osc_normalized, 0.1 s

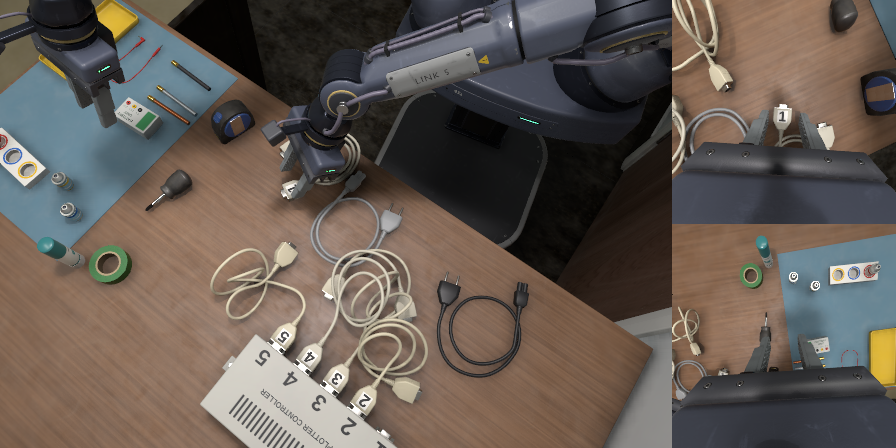R 564 -520 204, 25 -7 -97, -26 -97 0, 39. L 483 -269 49, 32 -28 -90, -66 -75 0, 43. Camera 762 -58 771, -31 -15 -94, -43 90 0

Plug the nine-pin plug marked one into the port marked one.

[0.000, 0.000, 0.000, 0.000, 0.000, 0.000, 0.29, 0.002, 0.000, -0.009, 0.000, 0.000, 0.000, 0.22]
